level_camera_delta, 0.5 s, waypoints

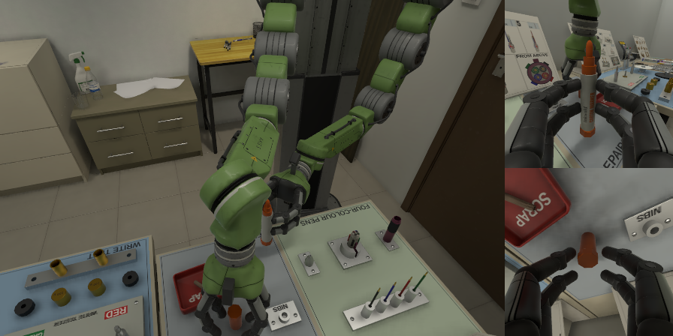R -33 518 204, -4 96 -27, 99 0 -14, 33, tips 19 -24 147, 18 25 146, -18 24 147, -18 -24 147. L 32 465 381, -48 0 -88, -88 0 48, 14, tips 18 14 146, 18 -16 146, -18 -16 146, -18 15 146. Base. Camera 564, 0 65 76, 100 0 0

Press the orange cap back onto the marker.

R500503501500500500471t500519496i500477494m500475493r500526493 L500500500500500500486t500471484i501543471m501542473r501460474 B500500500
